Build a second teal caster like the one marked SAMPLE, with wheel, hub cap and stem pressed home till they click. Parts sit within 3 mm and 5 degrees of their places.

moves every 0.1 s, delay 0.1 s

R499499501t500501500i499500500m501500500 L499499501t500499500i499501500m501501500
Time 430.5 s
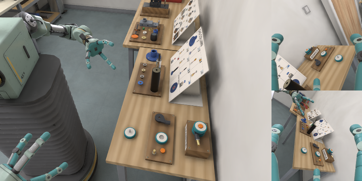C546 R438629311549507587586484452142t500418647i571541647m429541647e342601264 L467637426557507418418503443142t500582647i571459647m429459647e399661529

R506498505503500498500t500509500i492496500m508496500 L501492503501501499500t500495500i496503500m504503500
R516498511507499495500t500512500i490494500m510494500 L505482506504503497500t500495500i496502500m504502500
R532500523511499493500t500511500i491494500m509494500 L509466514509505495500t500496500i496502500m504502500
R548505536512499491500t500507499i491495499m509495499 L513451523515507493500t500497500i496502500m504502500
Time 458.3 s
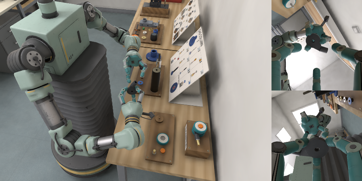C546 R499661398499495600425566502040t500473645i524515646m475514646e433684344 L500656418502511401600495501071t500544647i538478647m463478647e479675540

L494509486495499518500
hold
Rm531483481
hold
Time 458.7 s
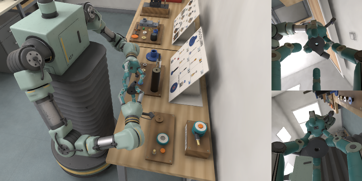C546 R499661398498495600425567502040t500473645i524515646m475514646e433685345 L498659414501505400599515502071t500544647i538478647m463478647e474683533

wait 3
R499498501 L499498501
hold
R499498502
L499499501
hold
hold
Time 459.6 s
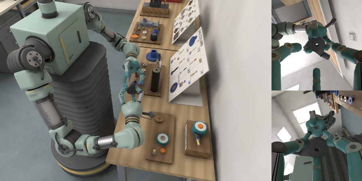C546 R499661398498495600425567502040t500473645i524515646m476515646e433685345 L498659414501505400599516502071t500544647i538478647m463478647e474683533

hold
L499499492
L499499485
L498499478500499500500
L498499476
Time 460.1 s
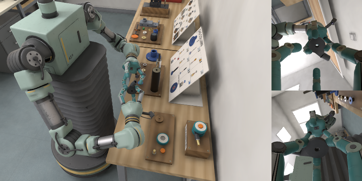C546 R499661399498495600425567502040t500473645i524515646m476515646e433685345 L498659412501505400599516502071t500544647i538478647m463478647e474684531

L498499477
L499499480
L499499483
L499499486
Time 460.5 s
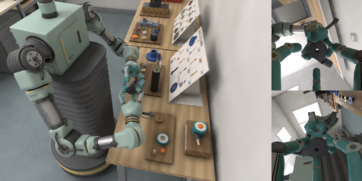C546 R499661398498495600425567502040t500473645i524515646m476515646e433685345 L498660405502505400599516503071t500544647i538478647m463478647e475687523

Ri468486482m532483481 L499499491
L499499495
hold
Lt500496500i496502500m504503500
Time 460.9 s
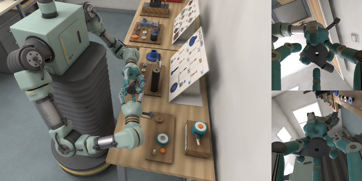C546 R499661398498495600425567502040t500473645i524515646m476515646e433685345 L498660401502505400599516503071t500544647i538478647m463478647e475689519

Lt500495500i496503500
Lt500495500i496503500m504503500
Lt500495500i495503500m505503500
Lt500495500i495503500m505503500
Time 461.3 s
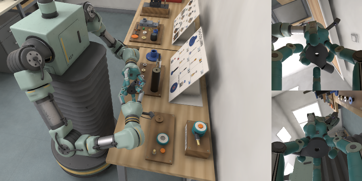C546 R499661398498495600425567502040t500473645i524515646m476515646e433685345 L498660401502505400599516503062t500539647i534480647m466480647e475689518

Lt500495500i495503500m505503500
Lt500495500i495503500m505503500
Lt500495500i495503500m505503500
Lt500499500i499501500m501501500
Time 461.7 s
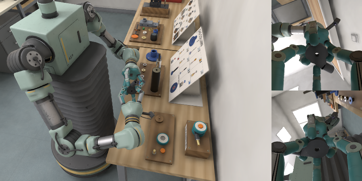C546 R499661398498495600425567502040t500473645i524515646m476515646e433685345 L498660401502505400599516503049t500533647i528484647m472484647e475689518

Lt500490497i487507495m513507495
Lt500480492i475514488m524514488
Lt500473488i468519481m531519482
Li470519482m525519484
Lm522519486
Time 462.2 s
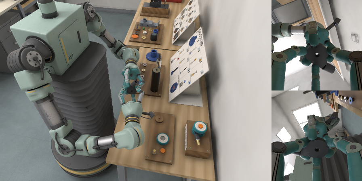C546 R499661399498495600425566502040t500473645i523516646m475514646e433685345 L498660401502505400599515503042t500531646i525484646m479484645e475689518

Ri470484483m533485481
Li472521482m521520486
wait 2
Rt500511496i484491493m519492492 Li473521483m520521487
Rt500499500i499500500m501500500
Rt500499500i501501500m499501500
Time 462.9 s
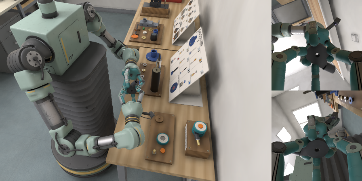C546 R499661399498495600425566502041t500473645i523516646m474514646e433685345 L498660401502505400599515503041t500531646i524484646m479485645e475689518

Rt500498500i502501500m499501500
Rt500497500i503502500m498502500
Rt500492500i507503500m494504500 Li475522484m520520487
Rt500490500i508503500m494505499
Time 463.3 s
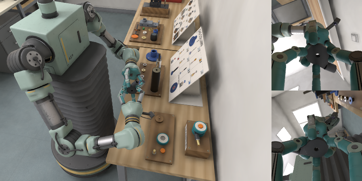C546 R499661398498495600425566502049t500468646i526518646m471516647e433685345 L498660401502505400599515503041t500532646i523484645m478486645e475689519

Rm495503500
Rt500497501i504500501 Li478523484
hold
R499499494
R499499483e502497497 Lt500472488i478523485m520517488
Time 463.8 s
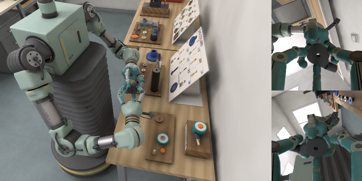C546 R499661398498495600425567502064t500459647i534520647m465520647e433685345 L498660401502505400599516503041t500533646i523485645m477488645e475689519

R499500472500501500500t500496500i504502500m497502500e502496496
R498500465498502502500e501496494
R494501459495506506500t500497500m497502500 L499501499502501496500i479524485
R490501454489511511500 L499503496506503489500
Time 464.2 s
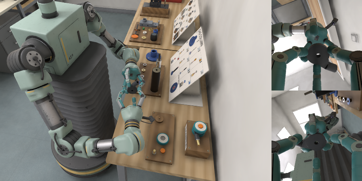C546 R499661391499495600425566503069t500457647i537521647m463521647e433684344 L498660401502505400599516503041t500533646i523485645m477488645e475689519

R485502448484517516500 L499506493511504482500
R482501443480521520500 L498508490516506476500i479524485m519516489
R481502440479524522500 L498510488518507472500
R480501440479527522500 L498511487519508470500e545469486
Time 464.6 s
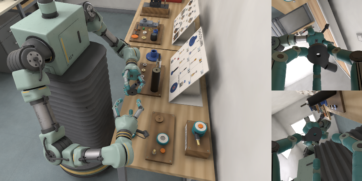C546 R496663376514511598417555506072t500456647i538522647m462522647e424680333 L498662399500515401600500500041t500533646i523486645m477488645e482685518

R481502440480529522500 L499511487519509469500i480525485m518516489
R481502441481530521500 L499511488520510470500
R481502441483532520500 L499511488520512471500
R481502441484533518500 L499511487520514472500
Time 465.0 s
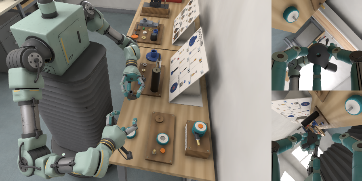C546 R491665356536538585410537522072t500456647i538522647m462522647e408671320 L498666395499536407594470487041t500533646i523486645m478488645e495676513

R481502442485534516500 L499511487519516472500t500471487i480525485m517516490
R481501443486535515500 L499511487520517473500
R483501449487532513500 L499511487520519474500
R486500457489528510500 L498511487520520475500
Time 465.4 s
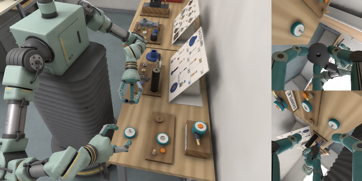C546 R486667334556561556419525553072t500456647i538522647m462522647e389660312 L497672390498558419575447461041t500534646i524486645m478488645e510660501

R490500470492520507500 L499511487519521476500i481525485m516516491
R494499483 L499512487519522478500
L499512487519524479500
R498499498499502501500 L498512487520525481500
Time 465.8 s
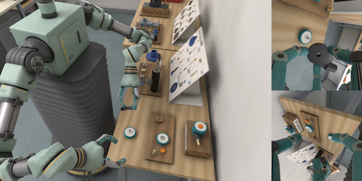C546 R483668324561569539429525566072t500456647i538522647m462522647e385657311 L497676386498573431552442437041t500534646i524487645m478488645e517650492

R499499500 L498511486520526482500i481525486m515516491
L498511486520527483500
L498511486519528484500
L499511487519529486500
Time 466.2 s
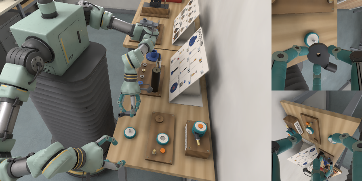C546 R483668323561570537430524567072t500456647i538522647m462522647e384656310 L497680382498586450520451415041t500534646i524487645m478488645e521636478

R499498502 L499512487519529488500i481524486m514517492
L499512486519530490500
L498512486519531491500
L498512486519531493500
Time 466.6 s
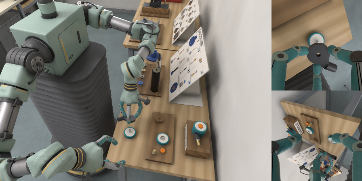C546 R483668323561570537430524567072t500456647i538522647m462522647e384656310 L497685378497595470485470406042t500534646i524487645m477488645e519625463

L498512486518530494500
L498511487517528494500
L498513490514523495500m513517491
L498515494509515497500
